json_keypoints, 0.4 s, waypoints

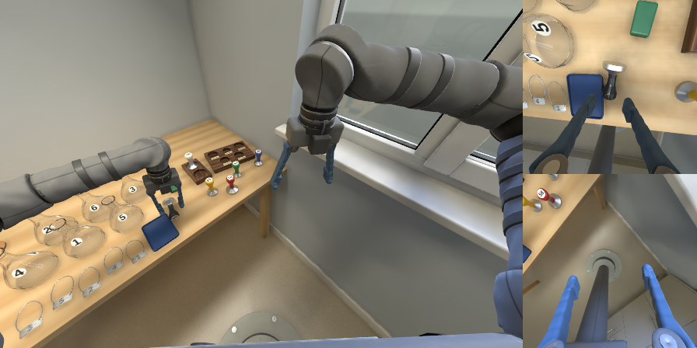R 400 -115 309, 0 0 -100, 10 -100 0, 124. L 496 325 76, -6 12 -99, 53 -83 -13, 52. Camera 102 -3 629, 71 -2 -70, -3 -100 0
{"right": {"points": [399.8, -115.0, 429.4, 392.6, -43.2, 309.4, 406.9, -186.5, 309.3]}, "left": {"points": [503.0, 310.9, 194.8, 514.8, 295.1, 71.0, 476.2, 355.5, 80.8]}}

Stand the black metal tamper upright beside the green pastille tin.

{"right": {"points": [399.7, -115.0, 429.4, 392.5, -43.2, 309.5, 406.8, -186.5, 309.3]}, "left": {"points": [499.8, 319.6, 142.9, 510.6, 303.1, 19.2, 471.5, 363.1, 28.8]}}
